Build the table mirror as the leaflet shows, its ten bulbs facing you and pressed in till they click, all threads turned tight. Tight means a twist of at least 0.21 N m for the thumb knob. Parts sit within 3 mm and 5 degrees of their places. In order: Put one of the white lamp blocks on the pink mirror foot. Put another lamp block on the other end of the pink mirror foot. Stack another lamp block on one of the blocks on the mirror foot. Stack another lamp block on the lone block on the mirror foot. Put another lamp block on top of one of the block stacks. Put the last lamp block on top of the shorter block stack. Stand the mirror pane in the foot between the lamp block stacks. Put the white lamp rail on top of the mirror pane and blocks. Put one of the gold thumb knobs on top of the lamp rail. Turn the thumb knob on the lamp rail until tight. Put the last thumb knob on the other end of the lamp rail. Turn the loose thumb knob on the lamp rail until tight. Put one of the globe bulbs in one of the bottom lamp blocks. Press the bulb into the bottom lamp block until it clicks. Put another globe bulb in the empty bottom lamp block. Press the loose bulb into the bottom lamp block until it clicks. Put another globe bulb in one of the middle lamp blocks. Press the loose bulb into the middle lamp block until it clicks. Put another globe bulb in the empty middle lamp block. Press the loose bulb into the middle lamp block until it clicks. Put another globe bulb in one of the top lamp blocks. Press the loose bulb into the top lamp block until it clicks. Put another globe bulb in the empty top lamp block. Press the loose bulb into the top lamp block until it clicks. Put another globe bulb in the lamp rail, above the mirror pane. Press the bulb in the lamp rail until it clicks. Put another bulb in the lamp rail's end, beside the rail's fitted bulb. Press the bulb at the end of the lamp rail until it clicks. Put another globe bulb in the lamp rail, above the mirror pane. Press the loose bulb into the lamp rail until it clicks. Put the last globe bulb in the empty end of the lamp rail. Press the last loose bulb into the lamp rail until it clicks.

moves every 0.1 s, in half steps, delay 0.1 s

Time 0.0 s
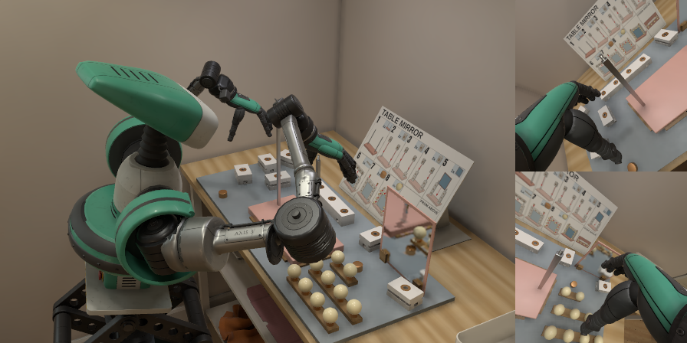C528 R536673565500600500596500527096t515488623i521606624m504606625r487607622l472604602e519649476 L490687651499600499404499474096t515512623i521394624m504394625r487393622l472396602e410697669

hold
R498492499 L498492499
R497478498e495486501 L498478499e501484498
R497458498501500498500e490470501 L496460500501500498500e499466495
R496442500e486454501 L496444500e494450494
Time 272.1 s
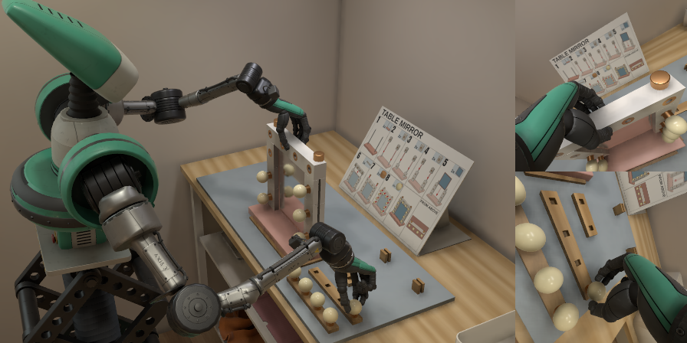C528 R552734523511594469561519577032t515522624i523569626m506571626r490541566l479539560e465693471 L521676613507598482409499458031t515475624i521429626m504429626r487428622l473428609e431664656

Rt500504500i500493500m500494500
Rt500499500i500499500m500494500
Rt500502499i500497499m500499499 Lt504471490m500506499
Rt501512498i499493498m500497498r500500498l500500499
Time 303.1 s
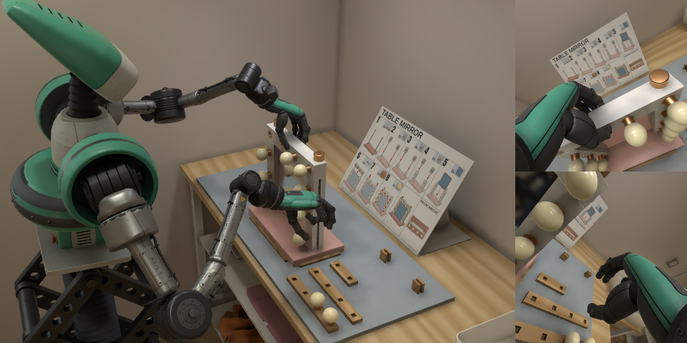C528 R531704546530594486590476535046t515517625i524577625m506578626r490540566l479539560e460697473 L520676613507598482409499458030t516472623i522427626m504426626r487426622l473426609e431664657

R507592430471500557500 Lt504469487i499520495
R505592438475500552500
R504584449480500542500
R501570470486500524500 Lt503470488i499519495m500511497l500502500
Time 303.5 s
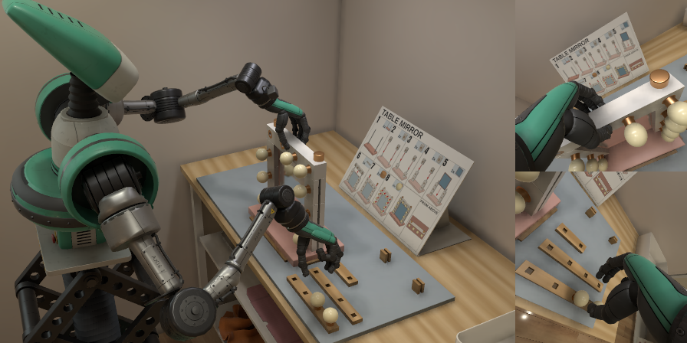C528 R531720534499596471592512536046t515516625i524577625m506578626r490540566l479539560e462695472 L520676613507598482409499458030t516472623i522427626m504427626r487426622l473426609e431664657

R500548487
R500524500499500502500 Li499518495m500510497
Lt503471489
hold
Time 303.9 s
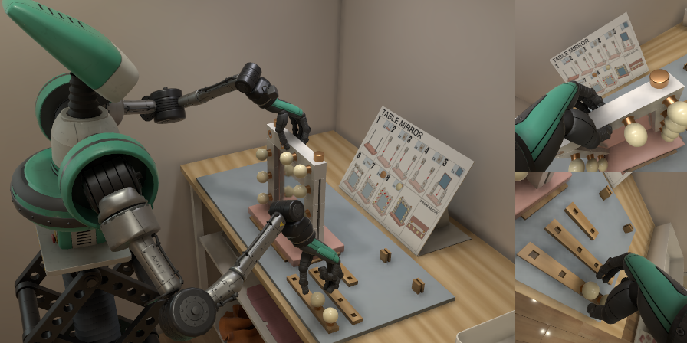C528 R531728531492594467591520536046t515516625i524577625m506578626r490540566l479539560e462696472 L520676613507598482409499458030t516472623i521427626m504426626r487426622l473426609e431664657

R500500500
Rt500503500i500499500m500498500
R499510497t500506500i500495500m500494500
R500524496501500498500t500506500
R501532494t500505500i500496500m500494500
R500528496504500497500t500505500i500496500m500494500
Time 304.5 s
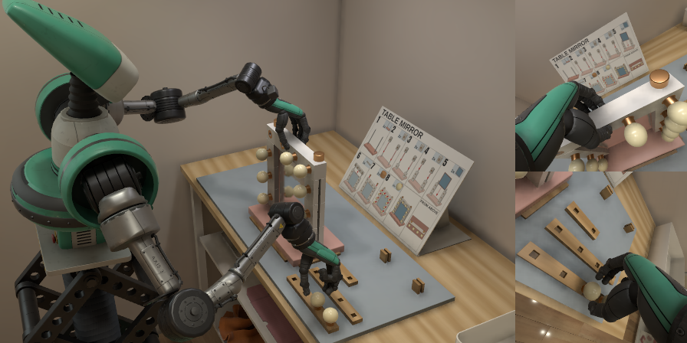C528 R531732530493594467591520536035t515522625i524572625m506572626r490540566l479539560e460696472 L520676613507598482409499458030t516472623i521427626m504426626r487426622l473426609e431664657

R499518497t500504500i500496500m500494500
Rt500505500i500496500m500494500
Rt500500499i500496500m500499499 Lt503470488i499518496r501503499
Ri500496500
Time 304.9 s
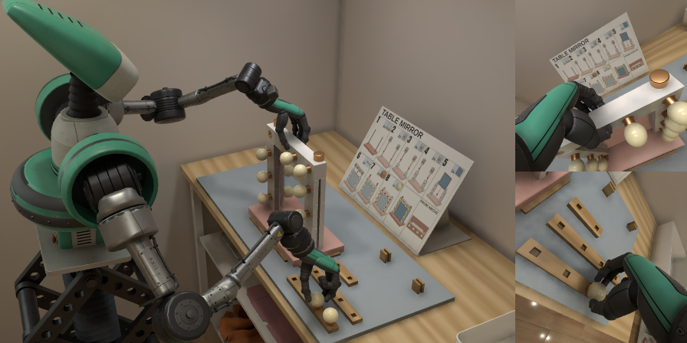C528 R531734530494595469591518536029t515524625i524568625m506568626r490540566l479539560e459697471 L520676613507598482409499458030t516472623i521427626m504426626r487426622l473426609e431664657

Rt500505499i500499500m500497499
Rt501515497i499497499m500492498r500500498l500500498 Lt503471488r500502500
Rt502523495i499492498m500489497r500500497
R500500500t502525493i499489497m499487495l501500497 Lt503472489i499517496m500509498
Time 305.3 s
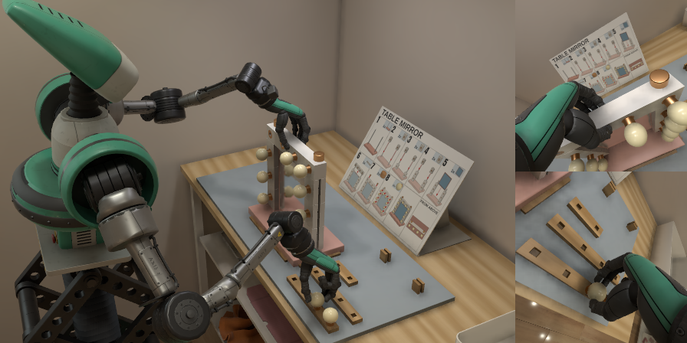C528 R531734530494595469591518536027t515525624i524567625m506568626r490540565l479539558e459697471 L520676613507598482409499458030t516472623i521427626m504426627r488426622l473426609e431664657

R500490500m499486495r500500497
R502476501r500500497l501501497
R493452514502500492500r500500497
R480436533503498484500 Lt503473490i499516496
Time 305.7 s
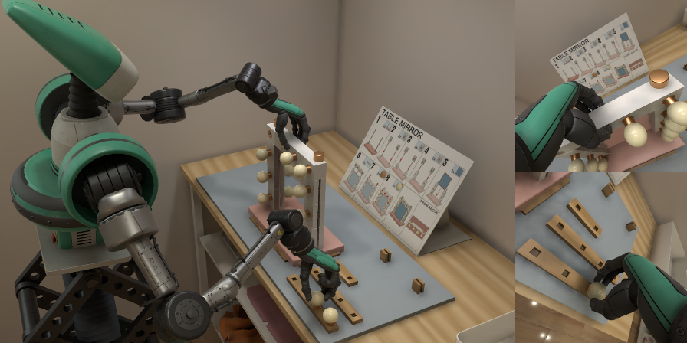C528 R531733530493595469591518536026t515526624i524567625m506567626r490540562l479539556e460696471 L520676613507598482409499458030t516472623i521427626m504426627r488426622l473426609e431664657

R460436561506494469500i498490497m500487495r500500497l500500498
R447444583509492458500 Lt503474490
R436452598511492450500
R434454602511492448500r499501498l500501498e485526526
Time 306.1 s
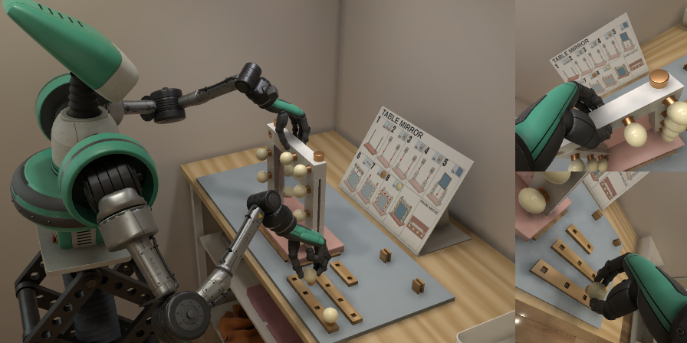C528 R524719543517595473592495540026t515526625i524567625m506567626r491540558l479540553e457699473 L520676613507598482409499458030t516472623i520427626m504426627r488426622l473426609e431664657

R434454602513492449500 Lt503472489
R437454601513490449500
R435456600513490449500r500502499l500501499
R437456601512492446500
